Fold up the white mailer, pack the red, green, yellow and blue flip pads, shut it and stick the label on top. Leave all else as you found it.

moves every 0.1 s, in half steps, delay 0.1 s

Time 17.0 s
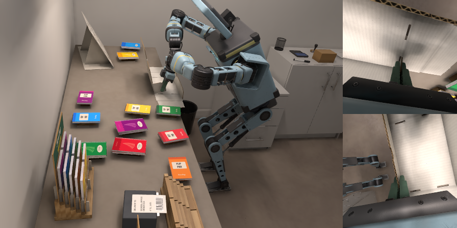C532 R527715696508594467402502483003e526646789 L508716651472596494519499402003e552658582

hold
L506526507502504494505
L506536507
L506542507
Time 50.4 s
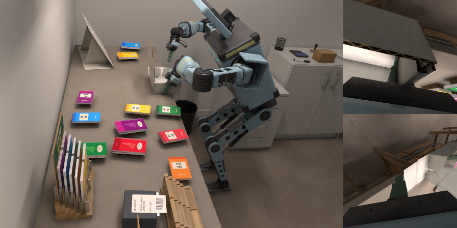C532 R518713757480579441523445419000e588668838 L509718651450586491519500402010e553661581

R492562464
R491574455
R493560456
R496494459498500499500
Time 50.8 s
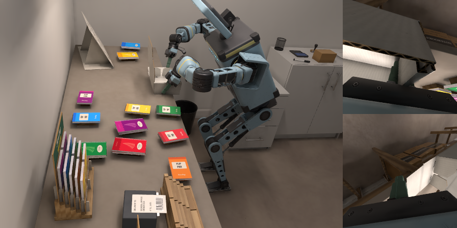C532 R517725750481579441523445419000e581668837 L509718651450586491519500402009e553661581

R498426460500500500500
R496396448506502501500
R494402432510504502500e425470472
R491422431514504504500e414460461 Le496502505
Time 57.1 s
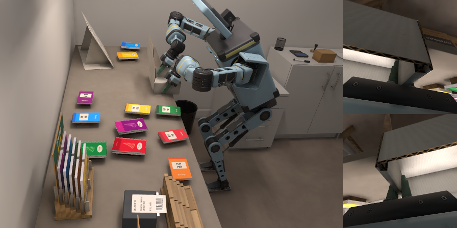C532 R499714705448585491516499401009e523649784 L509718651450586491519500402009e552661581

R498498499
hold
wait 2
R498516499500502500508
R498532499
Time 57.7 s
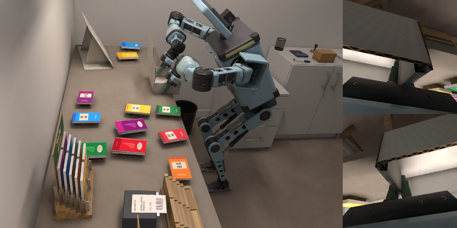C532 R499715705447584491516500401010e523649784 L509718651449586491519500402009e552661581

R500540500
R500540500501502498508
R500536500
R497536501
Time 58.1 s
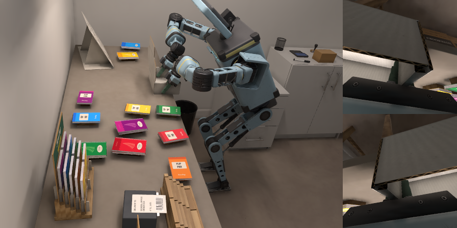C532 R499719705448585491516499401010e523651783 L509718651450586491519500402009e552661581

R496536500
hold
hold
hold
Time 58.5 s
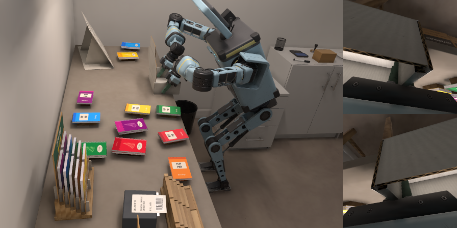C532 R500719705450586492515499401010e523652783 L509718651450586491519500402009e552661581

hold
R494510499499500506490 L496502498
R492490499e502486494 L494494498
R482486497e502484494 L483492495
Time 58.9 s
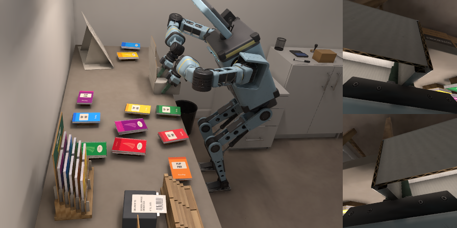C532 R499719705450586492516499401010e523651784 L509718651449585490519500402009e552661581

R472490494500502504500e499494493 L473494493
R458496491499504502500 L457498488
R446498490 L443502486498502499500
R436498488500504500500 L433502484e494498508
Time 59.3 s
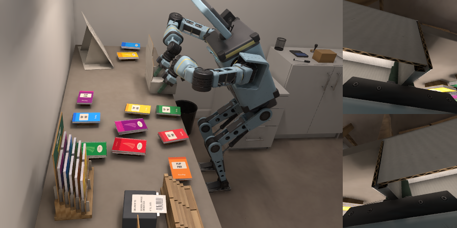C532 R492718704448585492515500401009e522650782 L501717650447585491518501402009e553661581

R430498485499504502500 L427500482498502499500e493494510
R432498486499506502500 L429500483
R440500487 L437502484
R452500490 L451502488498500499500
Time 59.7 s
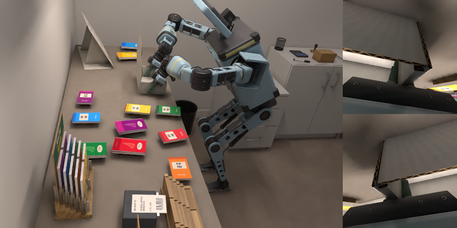C532 R477718700448585493514500401009e520651777 L484717646447585492516501401009e551661583

R466496494499504502529 L463500491498500499529
R481498498 L481500494
hold
hold
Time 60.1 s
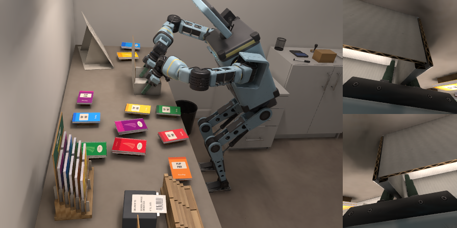C532 R472717700448585493512500401034e520652775 L479717645448585492516500401034e550662584

hold
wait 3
R503500499 L502500501
hold
hold
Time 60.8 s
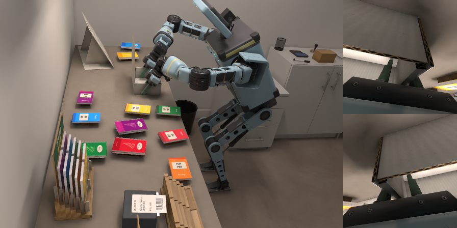C532 R472717700447585493512500401038e520652775 L480717645448585491516500401038e550662585

hold
R512480503 L510482502
R524454504501500498500 L523458503501500498500
R537420505502500490500 L534426506501500492500e510454491
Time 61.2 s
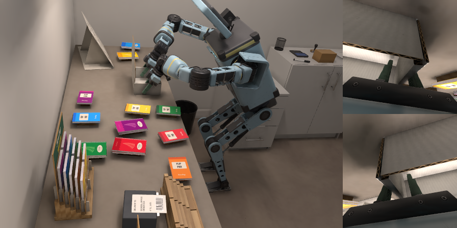C532 R474714700448585493512500401038e520651776 L481714645448585491516500401038e550661584

R546400509502500479500e509472504 L543406506503500482500e511442496
R550398526504500471500e523446523 L541404491505498474500e516446494
R552412546504500469500 L537418470506498470540
R560434574503500477500 L537448435505496474540
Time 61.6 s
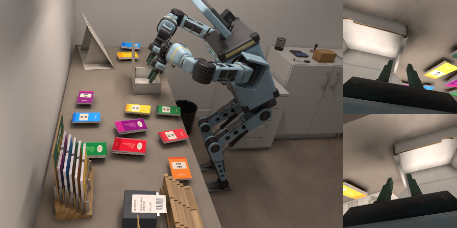C532 R484694704461592495512500401038e523642779 L490696644460592494516500401038e553651583

R569460597503500484500 L539478404504494480540
R572470611501500487500 L540496387504494486540
R573472614500500489500e565506606 L542502383503494488534e572510433
R572474611502500490500e568522601 L542504381503494488500e573508436
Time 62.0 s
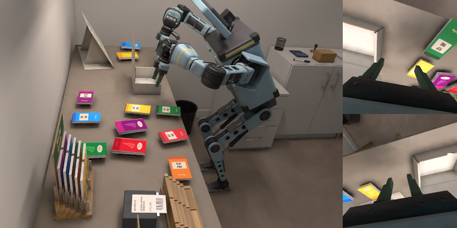C532 R498685724472596496512499401038e533638797 L498691623473596495520501402089e563650571

R570476606502500490500e566532589 L541500380503494488500e574512445
R555482585 L541502380503494488500e573516451
R536488559501502494500 L541502380501494487500e568516459
R518494529 L541502380501494487500e564512467
